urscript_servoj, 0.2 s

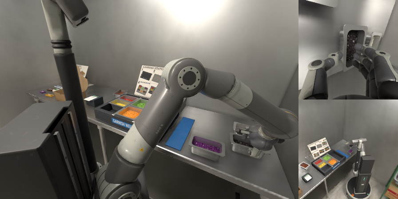R joints -17 27 -25 95 40 58 -103, 724 100 92, 38 45 -81, 52 62 59, 32, tips 0 -29 176, 30 26 178, 0 26 178, -30 26 178. Torso joints 604. Base. Camera 88 -297 572, 21 89 -40, 97 -23 1
servoj([-0.2887, 0.4749, -0.4328, 1.6651, 0.6919, 1.0190, -1.7915])
rq_move(202)
set_thumb([0.000, -0.029, 0.176])
set_index([0.030, 0.026, 0.178])
set_middle([0.000, 0.026, 0.178])
set_ring([-0.030, 0.026, 0.178])
set_torso([0.604])
set_base([0.000, 0.000, 0.0000])

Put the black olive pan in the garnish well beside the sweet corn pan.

servoj([-0.2741, 0.4955, -0.4126, 1.6855, 0.7357, 0.9830, -1.8245])
set_middle([0.000, 0.025, 0.178])
set_base([0.000, 0.000, 0.0003])
